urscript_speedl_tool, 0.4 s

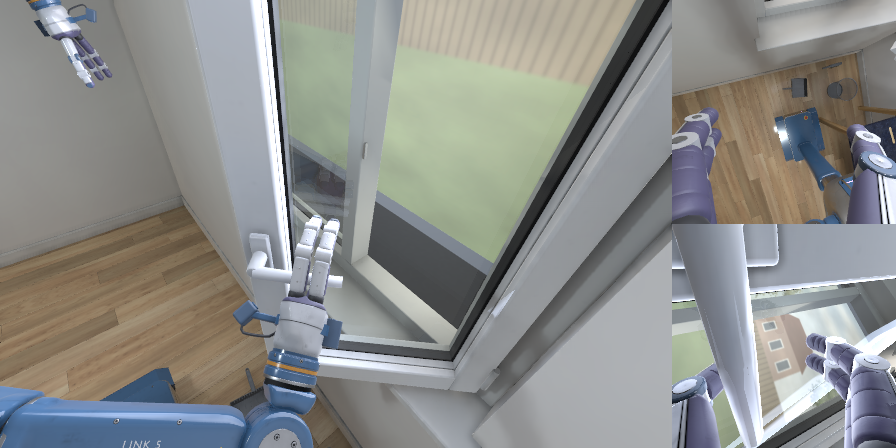R -7 277 299, 20 -41 89, -4 -91 -41, 59, tips 0 -45 146, 12 30 147, -12 30 147. L -608 220 829, 26 96 -1, 37 -11 -92, 126, tips 0 75 145, 12 -74 147, -12 -74 147. Camera 1701, 2 64 77, 100 -3 0

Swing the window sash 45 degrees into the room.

speedl(in_tool([0.000, -0.040, -0.127, 0.00, 0.00, 0.00]), a=5) # right
rq_move(133) # right
set_thumb([0.000, 0.034, 0.001]) # right
set_index([0.000, 0.000, 0.000]) # right
set_middle([0.000, 0.000, 0.000]) # right
speedl(in_tool([0.000, 0.000, 0.000, 0.00, 0.00, 0.00]), a=5) # left
rq_move(0) # left
set_thumb([0.000, 0.000, 0.000]) # left
set_index([0.000, 0.000, 0.000]) # left
set_middle([0.000, 0.000, 0.000]) # left
